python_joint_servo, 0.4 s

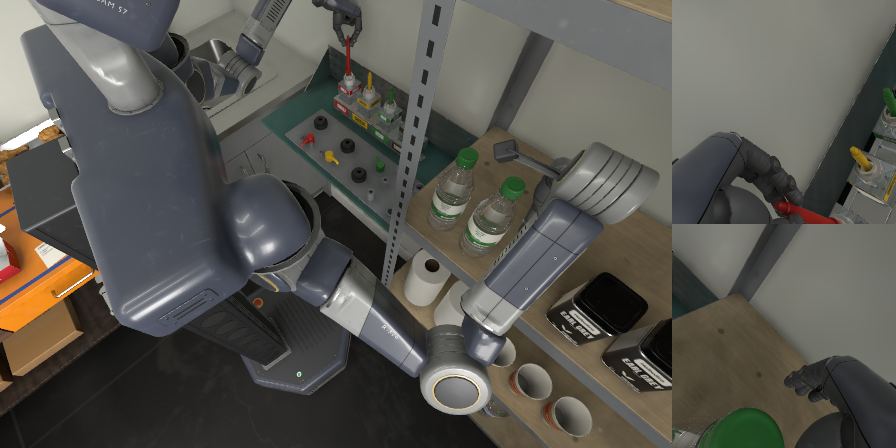R joints 63 69 -42 94 70 -99 -6, 493 -356 1230, 0 0 -100, 94 34 0, 96, tips 15 -12 123, 21 106 124, 4 106 125, -13 107 122, -28 104 102. L joints 44 60 -32 77 50 -93 -20, 584 337 1155, 0 0 -100, -93 38 0, 3, tips 15 -36 125, 24 -54 125, 7 -53 126, -10 -43 56, -22 -42 51. Torso joints 716. Base. Camera 59 -432 1744, 23 43 -87, 82 -57 -7
right.servo_j([1.101, 1.212, -0.731, 1.639, 1.217, -1.735, -0.113])
right.gripper.move(0.096)
right.move_thumb(0.015, -0.012, 0.123)
right.move_index(0.021, 0.106, 0.124)
right.move_middle(0.004, 0.106, 0.125)
right.move_ring(-0.013, 0.107, 0.122)
right.move_little(-0.028, 0.104, 0.102)
left.servo_j([0.770, 1.040, -0.562, 1.351, 0.879, -1.620, -0.354])
left.gripper.move(0.003)
left.move_thumb(0.015, -0.036, 0.125)
left.move_index(0.024, -0.054, 0.125)
left.move_middle(0.007, -0.053, 0.126)
left.move_ring(-0.010, -0.043, 0.056)
left.move_little(-0.022, -0.042, 0.051)
torso.move(0.716)
base.move(0.000, 0.000, 0.000)

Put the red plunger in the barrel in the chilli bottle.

left.servo_j([0.789, 0.987, -0.577, 1.420, 0.844, -1.576, -0.368])
left.gripper.move(0.000)
left.move_thumb(0.014, -0.045, 0.122)
left.move_index(0.023, -0.051, 0.124)
left.move_middle(0.006, -0.047, 0.123)
left.move_little(-0.021, -0.041, 0.051)
